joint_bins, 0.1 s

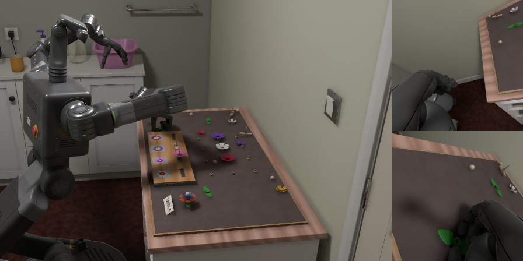R joints 105 9 -108 101 -126 69 -88, 496 68 9, 0 0 -100, 98 19 0, 11, tips 17 28 107, 17 65 107, 6 43 74, -10 40 66, -21 39 60. L joints 118 79 -70 123 -91 95 -137, 401 339 264, 0 0 -100, -100 0 0, 96, tips 15 12 123, 21 -106 124, 4 -106 125, -13 -107 122, -28 -104 102. Torso joints 202. Base. Camera -379 -1551 893, 50 75 -43, 84 -54 2

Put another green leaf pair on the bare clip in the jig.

128 128 128 128 128 128 128 29 128 128 128 128 128 128 128 128 128 128 128 128 128 128 128 128 128 128 128 128 128 128 255 128 128 128 128 128 128 128 128 128 128 128 128 128 128 128 128 128 128 128
